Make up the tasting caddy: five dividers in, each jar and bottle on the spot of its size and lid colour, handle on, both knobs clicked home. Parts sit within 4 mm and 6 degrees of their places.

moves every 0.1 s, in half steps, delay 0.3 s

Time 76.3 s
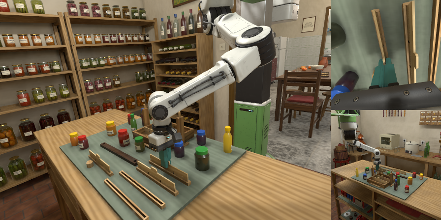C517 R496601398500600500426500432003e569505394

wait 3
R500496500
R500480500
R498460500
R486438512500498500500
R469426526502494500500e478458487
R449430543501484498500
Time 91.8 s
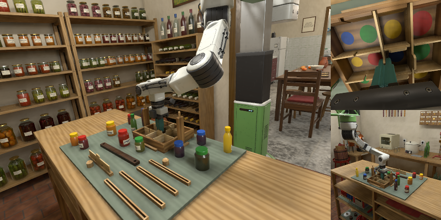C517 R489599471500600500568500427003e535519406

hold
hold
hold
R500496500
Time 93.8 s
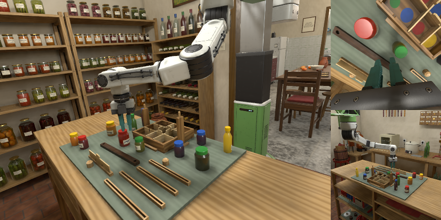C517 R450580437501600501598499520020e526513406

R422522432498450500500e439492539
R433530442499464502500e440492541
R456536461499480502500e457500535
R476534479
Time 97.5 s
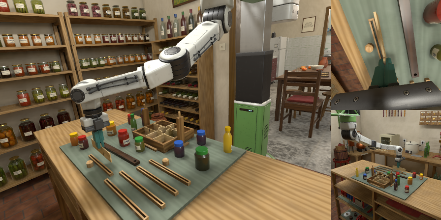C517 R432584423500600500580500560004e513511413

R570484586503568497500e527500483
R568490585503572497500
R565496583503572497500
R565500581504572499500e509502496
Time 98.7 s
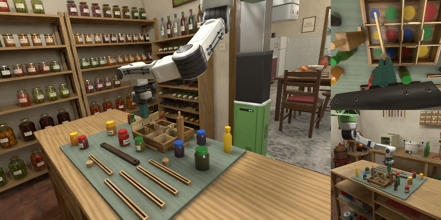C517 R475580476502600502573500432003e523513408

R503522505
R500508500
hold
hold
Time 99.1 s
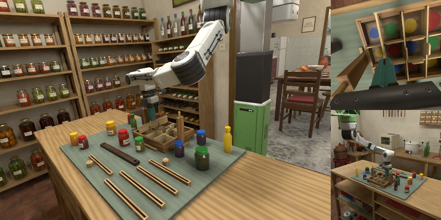C517 R479587482503600503567500426003e522517411

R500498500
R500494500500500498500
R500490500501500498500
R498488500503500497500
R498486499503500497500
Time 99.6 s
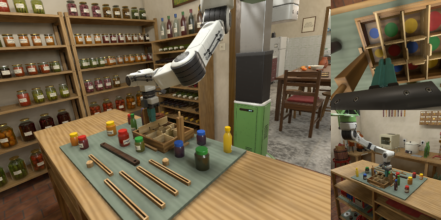C517 R479587482503600503567500426003e522517411

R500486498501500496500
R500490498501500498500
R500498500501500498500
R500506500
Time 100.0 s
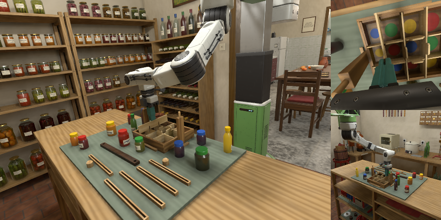C517 R479585482505600505567500426003e522516411

R500510502
R500510500
R500508500
R500508498
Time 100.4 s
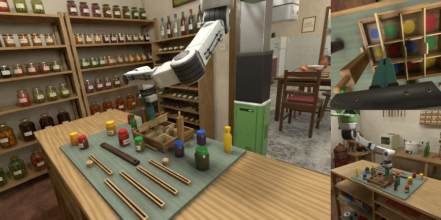C517 R479585481507600505567499426003e522517411

R500508498499500502500
R500508500
R500508502497500505500
R500510502497500505500
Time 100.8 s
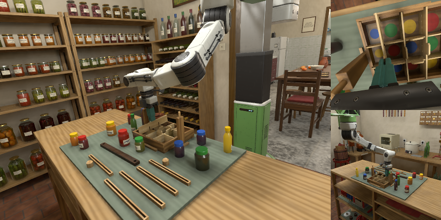C517 R479587481507600505567499426003e522518411

R500510502497500503500
R500512500
R500512500
R500512500
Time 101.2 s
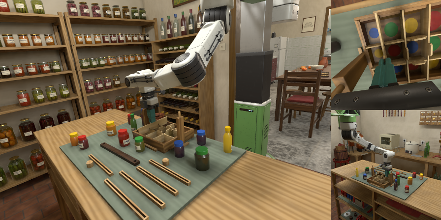C517 R479589482504600503567500426003e522518412

R500510500
R500510500
R500510500
R500512500e498498500
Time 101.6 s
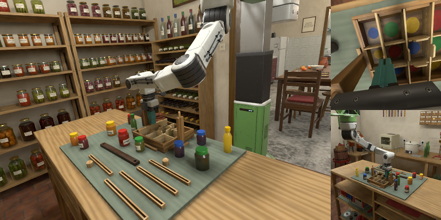C517 R479592482504600503568499426003e522520412

R500512500
R500510500
R500508500
R500508500500500500512
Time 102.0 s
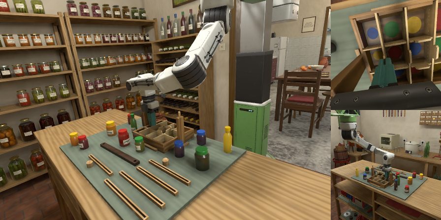C517 R479594482504600503568499426003e522520413

hold
hold
hold
hold
hold
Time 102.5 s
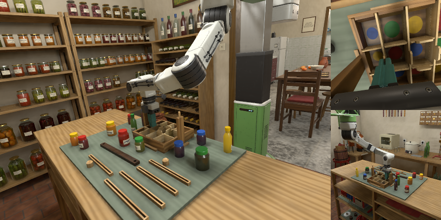C517 R479595482503600502568499426003e522520413

hold
hold
hold
R500482500
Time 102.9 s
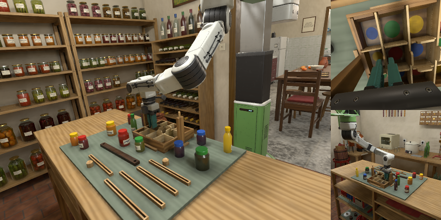C517 R479596482504600502568499426015e522521413

R500460500
R500432500
R500412500e486460485
R490402494500502500500e482450484
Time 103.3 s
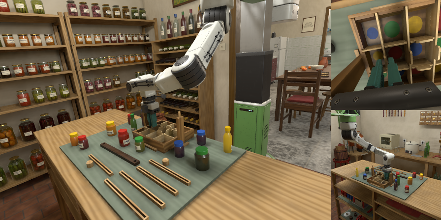C517 R479592481503600502568499426015e522519412

R477406489500504500540e478448487
R452426481500514500540e473450492
R427450472500528502540e469454499
R409474473500544502540e463462509
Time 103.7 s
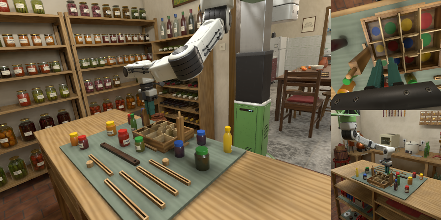C517 R477572480503600502567500425015e519510409

R402490478500556502537e454468521
R405500490500562502500e450476531
R409504499501564504500e447480537
R414506510501566504500
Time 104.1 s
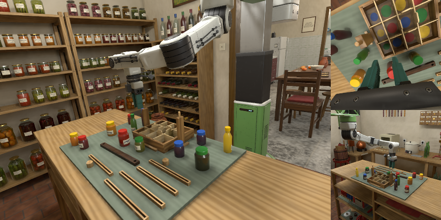C517 R459565475503600502542501409040e511501411

R419508522499566504500
R420512536499566504500
R419516546499564504500
R421526558500558502500e438498585
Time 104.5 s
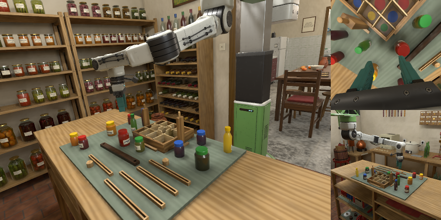C517 R441567477502600501496501400059e499498420

R429536564499550502500
R443548561499534502500
R459558551499522502500
R477552532
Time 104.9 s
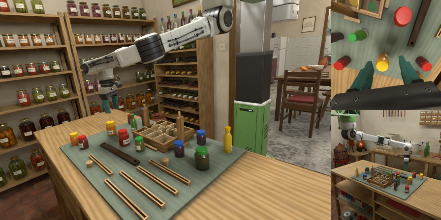C517 R424572488501600501455501411059e487498437

R491540514
R499522502500500502500
hold
hold
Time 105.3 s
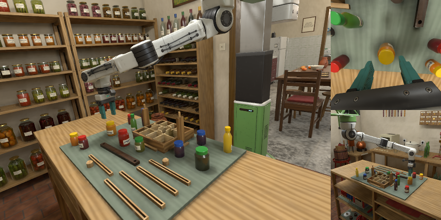C517 R418582495501600500446500416059e483503449

hold
R500516500
R500534500
R500540500
R500534498
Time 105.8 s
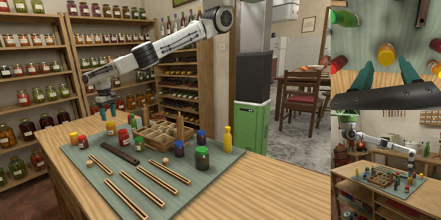C517 R418583495500600500446500416059e483504450

R500520500
R500506500
hold
R502498500500498500460
